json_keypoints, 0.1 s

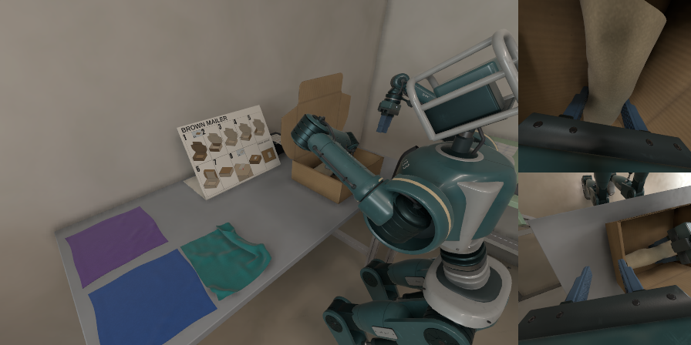R 375 -357 179, -1 31 -95, 1 95 31, 48. L 461 -122 46, 46 -32 -83, 87 -3 49, 54. Base. Camera -81 768 624, 65 -56 -52, -66 -75 -2
{"right": {"points": [376.1, -394.0, 293.6, 375.1, -389.2, 169.0, 375.4, -324.9, 189.8]}, "left": {"points": [405.5, -83.4, 145.2, 492.8, -122.7, 64.0, 428.6, -120.6, 27.5]}, "base": [0.0, 0.0, 0.000]}

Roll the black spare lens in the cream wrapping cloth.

{"right": {"points": [375.9, -393.9, 293.7, 374.9, -389.1, 169.1, 375.3, -324.8, 189.9]}, "left": {"points": [401.2, -83.1, 139.1, 486.7, -122.5, 56.9, 426.2, -120.6, 22.6]}, "base": [0.0, -0.1, 0.000]}
